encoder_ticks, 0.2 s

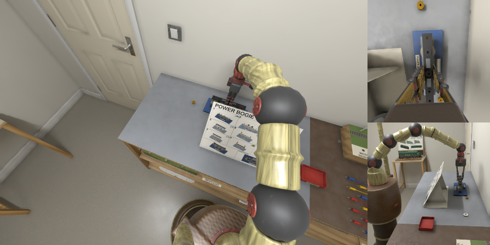R joints -35 44 16 59 0 60 -74, 651 433 121, -1 -1 -100, 94 33 -1, 25. Torso joints 252. Base. Camera 29 243 885, 36 33 -87, 68 -73 0
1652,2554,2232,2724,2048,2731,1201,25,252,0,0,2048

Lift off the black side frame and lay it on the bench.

1629,2535,2228,2732,2048,2745,1223,16,252,0,0,2048
